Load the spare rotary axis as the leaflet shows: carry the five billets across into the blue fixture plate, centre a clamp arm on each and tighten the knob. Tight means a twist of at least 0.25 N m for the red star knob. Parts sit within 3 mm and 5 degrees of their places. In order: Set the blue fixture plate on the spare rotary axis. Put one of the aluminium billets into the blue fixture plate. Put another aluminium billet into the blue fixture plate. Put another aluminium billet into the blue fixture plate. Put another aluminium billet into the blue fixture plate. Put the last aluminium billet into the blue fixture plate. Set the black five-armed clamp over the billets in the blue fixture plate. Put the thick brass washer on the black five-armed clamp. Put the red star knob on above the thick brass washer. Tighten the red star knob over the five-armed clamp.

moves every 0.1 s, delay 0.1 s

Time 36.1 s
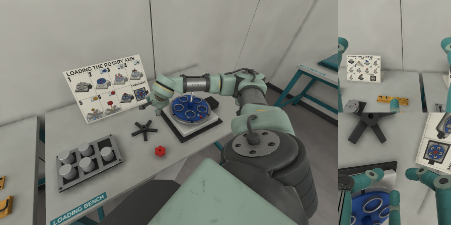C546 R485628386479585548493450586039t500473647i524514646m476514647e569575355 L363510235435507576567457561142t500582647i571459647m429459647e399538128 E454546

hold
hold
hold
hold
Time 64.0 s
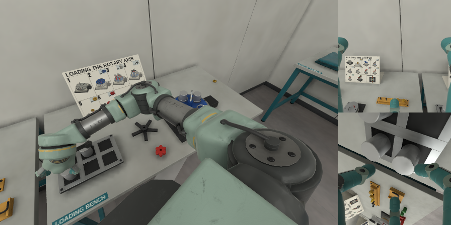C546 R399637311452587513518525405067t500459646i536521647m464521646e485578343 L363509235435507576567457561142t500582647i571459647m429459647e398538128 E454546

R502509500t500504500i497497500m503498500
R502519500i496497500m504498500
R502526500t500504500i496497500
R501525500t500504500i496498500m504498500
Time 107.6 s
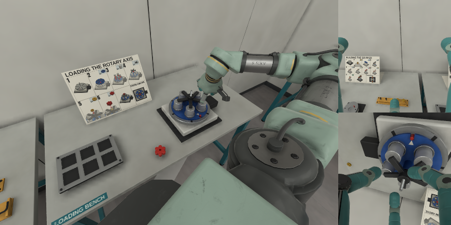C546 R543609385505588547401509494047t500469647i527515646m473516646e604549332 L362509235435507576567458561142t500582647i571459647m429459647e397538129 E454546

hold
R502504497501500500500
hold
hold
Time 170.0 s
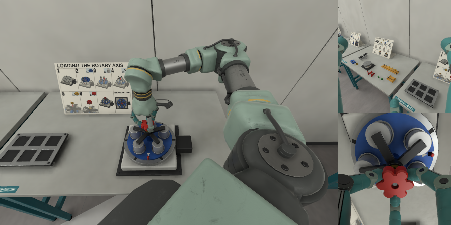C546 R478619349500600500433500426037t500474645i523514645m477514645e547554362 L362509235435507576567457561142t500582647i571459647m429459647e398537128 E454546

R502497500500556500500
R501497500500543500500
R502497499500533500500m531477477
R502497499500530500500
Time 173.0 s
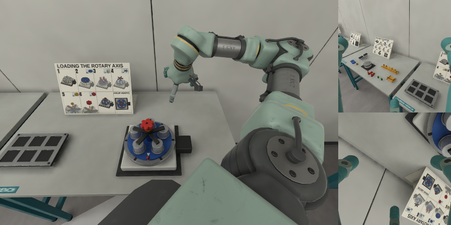C546 R510593380491589546403502477118t500433646i558533647m442533647e584549349 L362509235435507576567458561142t500582647i571459647m429459647e397538128 E454546

R508499506
hold
hold
hold
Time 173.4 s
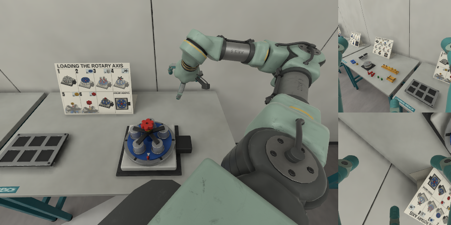C546 R514593385491585552404507472118t500433646i558533647m442533647e589550346 L362510235435507576567458561142t500582647i571459647m429459647e398538128 E454546

hold
hold
hold
R500498498
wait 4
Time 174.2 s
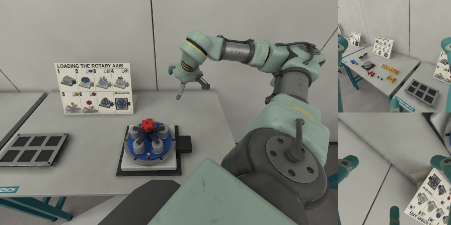C546 R514592384491585552404507472118t500433646i558533647m442533647e589550346 L362510235435507576567458561142t500582647i571459647m429459647e398538128 E454546

hold
hold
hold
hold
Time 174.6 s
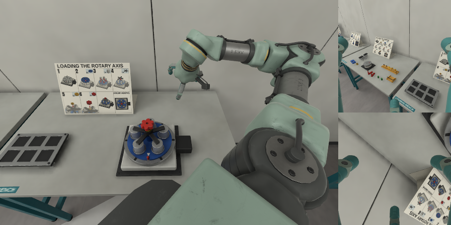C546 R514592384491585552404507472118t500433646i558533647m442533647e589550346 L362510235435507576567458561142t500582647i571459647m429459647e398538128 E454546

hold
hold
hold
hold
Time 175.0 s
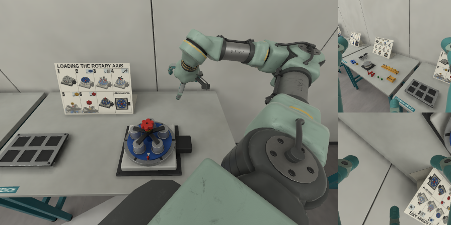C546 R514592384491585552404507472118t500433646i558533647m442533647e589550346 L362510235435507576567458561142t500582647i571459647m429459647e398538128 E454546

done
